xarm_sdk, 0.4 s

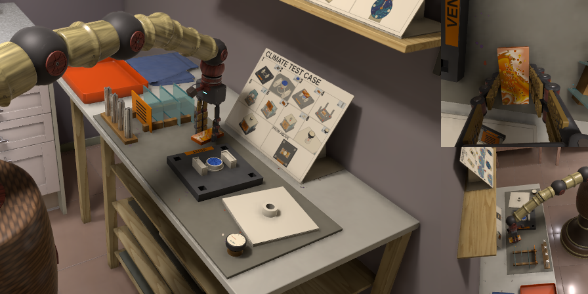R 782 390 31, 0 0 -100, -29 96 0, 49. Camera 86 -856 836, 44 73 -52, 88 -48 7
arm.set_servo_cartesian([782.2, 389.7, 30.9, -179.9, -0.2, -163.4])
arm.set_gripper_position(314)

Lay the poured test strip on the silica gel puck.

arm.set_servo_cartesian([778.3, 382.8, 64.2, -179.9, -0.2, -157.6])
arm.set_gripper_position(253)
